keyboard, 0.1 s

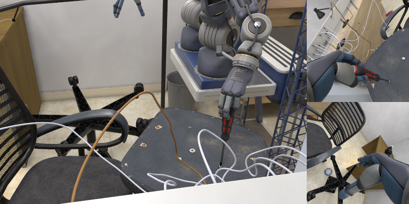R -89 337 1220, 0 100 0, -98 0 -18, 81, tips 13 -10 103, 18 89 104, 3 90 105, -11 90 102. L 192 440 690, -2 100 -4, 50 5 87, 21, tips 11 -20 104, 19 -52 104, 5 -55 105, -8 -37 47. Camera 1289, 0 51 86, 100 -1 0

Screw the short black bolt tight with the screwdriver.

L> a1 e6 x15
